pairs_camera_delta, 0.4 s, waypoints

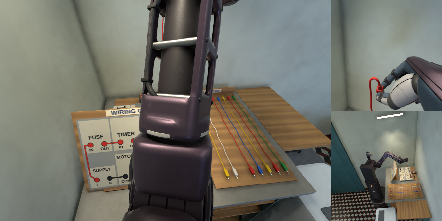R 14 -313 519, -69 47 55, -19 -85 49, 2, tips 14 28 104, 15 47 105, 6 38 53, -9 36 47, -18 35 43. Base. Head -80 42. Camera 603, 0 -74 -67

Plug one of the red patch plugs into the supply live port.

position x=+28 y=+124 z=-3 rotation rx=+3.5 ry=-10.3 rz=-22.6 grip=-2 thumb thumb_x=+3 thumb_y=+14 thumb_z=-5 index index_x=+1 index_y=-15 index_z=-6 ring ring_x=+0 ring_y=+0 ring_z=+0 little little_x=+0 little_y=+0 little_z=+0 | base forward=+0 left=+0 turn_left=+0.0
